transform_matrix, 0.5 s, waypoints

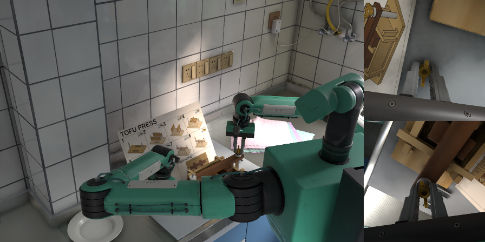R 560 40 150, -1 0 -100, 41 91 0, 17. L 482 380 21, 0 0 -100, -87 -50 -1, 17. Base. Camera -687 646 1048, 84 -24 -49, -27 -96 1
right matrix: -0.913 0.408 -0.006 0.560 0.408 0.913 -0.003 0.040 0.004 -0.005 -1.000 0.150; gripper: 0.017
left matrix: 0.495 -0.869 0.005 0.482 -0.869 -0.495 0.002 0.380 0.000 -0.005 -1.000 0.021; gripper: 0.017
base: 0.000 0.000 0.000

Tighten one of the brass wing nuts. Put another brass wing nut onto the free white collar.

right matrix: -0.524 0.852 0.000 0.560 0.852 0.524 -0.004 0.040 -0.004 -0.002 -1.000 0.150; gripper: 0.000
left matrix: 0.555 -0.832 0.005 0.481 -0.832 -0.555 0.002 0.377 0.001 -0.005 -1.000 0.047; gripper: 0.000
